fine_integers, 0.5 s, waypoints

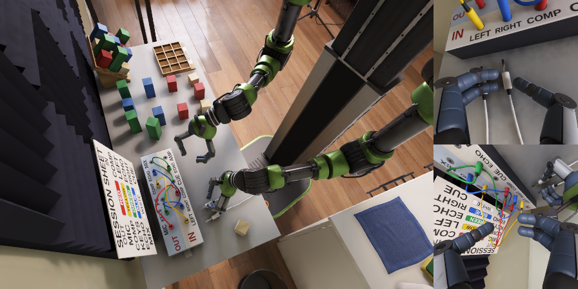R 505 -108 968, 65 31 -70, -59 78 -20, 36, tips 0 -27 130, 12 26 130, -12 26 131. L 514 20 803, 71 0 -70, -35 -87 -35, 22, tips 0 20 130, 12 -19 130, -12 -19 130. Base. Camera 679 177 1747, -32 -32 -89, -80 60 7
50520,-10837,96820,-8369,21880,826,3552,0,-2668,12978,1152,2594,13041,-1151,2593,13063,51391,2025,80287,-26396,6963,-11003,2162,0,1986,12975,1152,-1916,13045,-1152,-1856,13041,0,0,0

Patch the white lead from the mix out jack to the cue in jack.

50514,-10839,96829,-8368,21878,825,3569,0,-2675,12971,1151,2605,13032,-1151,2634,13053,51409,2022,78873,-26395,6948,-11047,1139,0,1486,12975,1151,-1466,13045,-1151,-1406,13041,-1,0,1
